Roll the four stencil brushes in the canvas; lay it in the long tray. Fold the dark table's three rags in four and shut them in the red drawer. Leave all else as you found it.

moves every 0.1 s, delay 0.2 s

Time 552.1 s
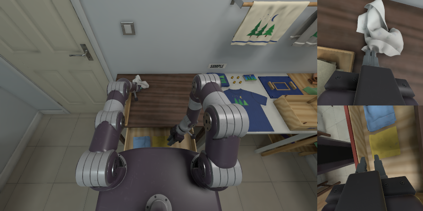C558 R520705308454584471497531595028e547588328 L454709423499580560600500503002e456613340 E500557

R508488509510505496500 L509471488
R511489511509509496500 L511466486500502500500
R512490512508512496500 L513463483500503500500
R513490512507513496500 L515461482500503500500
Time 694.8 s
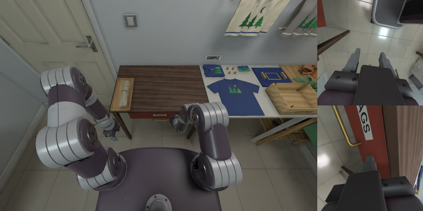C558 R532733373486568572503428569000e542625320 L439691313506599491502491400055e440565307 E500557

R501500505501501500500
R501500504
R501500504
R501500504
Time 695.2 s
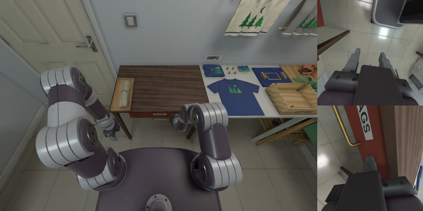C558 R532733375486567573503427568000e542626321 L439691313506599491502491400055e440565307 E500557

R501500505501500500500
R501500505
R501500505
R501500505501500500500
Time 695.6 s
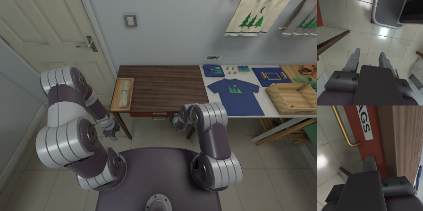C558 R531733377487567573504426568000e542627321 L439691313506599491502491400055e440565307 E500557

R501500499
R501500499500500500500
hold
R500499499
